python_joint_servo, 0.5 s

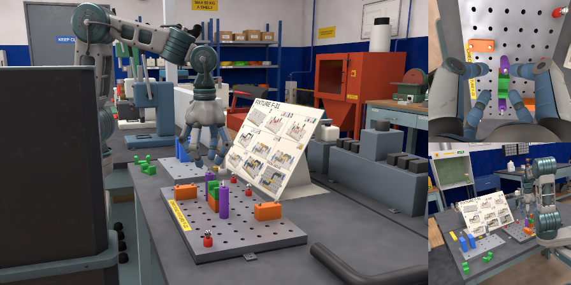R joints 22 88 2 113 -2 65 21, 111 -362 152, 1 0 -100, -63 -77 -1, 55, tips 0 -38 157, 36 0 157, 0 36 157, -36 0 157. Torso joints 579. Base. Camera -790 -143 401, 94 -25 -22, -26 -96 -1
arm.servo_j([0.385, 1.534, 0.027, 1.980, -0.030, 1.138, 0.366])
arm.gripper.move(0.055)
arm.move_thumb(0.000, -0.038, 0.157)
arm.move_index(0.036, 0.000, 0.157)
arm.move_middle(0.000, 0.036, 0.157)
arm.move_ring(-0.036, 0.000, 0.157)
torso.move(0.579)
base.move(0.000, 0.000, 0.000)

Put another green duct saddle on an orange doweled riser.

arm.servo_j([0.113, 1.357, -0.024, 2.072, -0.005, 1.098, 0.650])
arm.gripper.move(0.058)
arm.move_thumb(0.000, -0.038, 0.158)
arm.move_index(0.038, 0.000, 0.157)
arm.move_middle(0.000, 0.038, 0.158)
arm.move_ring(-0.038, 0.000, 0.158)
